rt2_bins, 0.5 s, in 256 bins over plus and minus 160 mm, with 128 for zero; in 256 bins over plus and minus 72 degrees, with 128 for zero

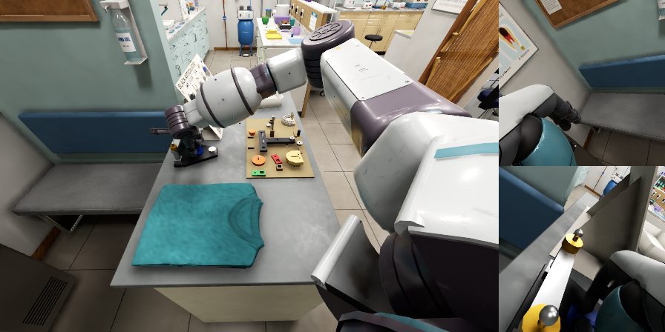R 766 -359 25, 2 0 -100, 65 -76 2, 1, tips 25 42 132, 27 75 133, 9 53 89. L 721 175 467, 1 0 -100, -100 0 -1, 119, tips 22 14 152, 30 -130 154, 6 -130 154. Base. Head -47 45. Camera 169 -59 569, 48 -51 -71, -73 -68 0

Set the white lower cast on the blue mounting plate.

0 128 128 150 128 128 128 243 127 125 130 127 130 130 128 129 132 128 128 128 128 128 128 0 128 128 128 128 128 128 128 128 128 128 128 128 128 128
